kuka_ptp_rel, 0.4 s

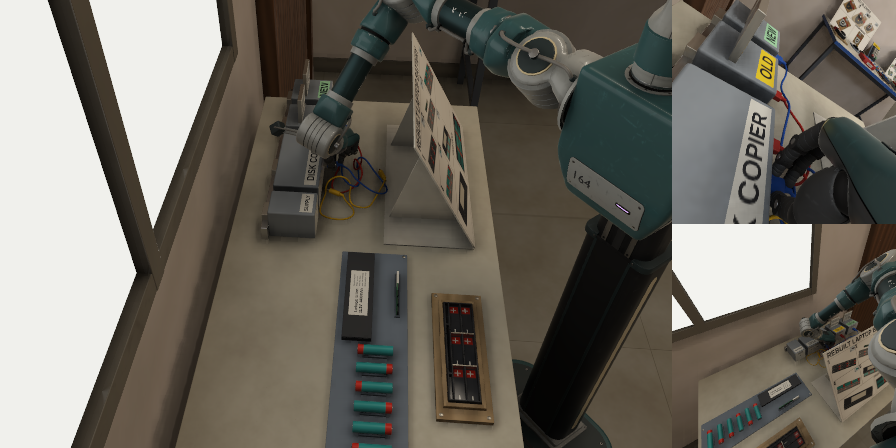R joints 45 92 -92 101 -116 87 -18, 186 -572 47, -12 -8 -99, -79 -60 14, 9, tips 13 37 123, 24 62 125, 5 60 125, -10 42 56, -22 42 51. Torso joints 740. Base. Camera 826 386 1012, -39 -58 -71, -83 55 1

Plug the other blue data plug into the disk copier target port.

PTP_REL {A1 -1.86, A2 3.17, A3 -1.09, A4 6.83, A5 -5.53, A6 -2.03, A7 0.14}
GRIP(0.0)
SET_base({forward 0.3, left -0.4, turn_left 0.15})
